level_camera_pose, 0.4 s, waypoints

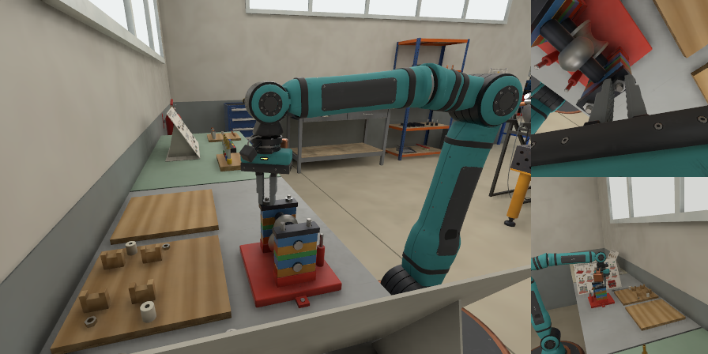R 0 270 596, -1 100 0, -97 0 22, 16. Base. Camera 1282, 0 34 94, 100 1 0
R500567399499600500403500522016 B500500500

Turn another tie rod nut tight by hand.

R500567399500600500403500524027
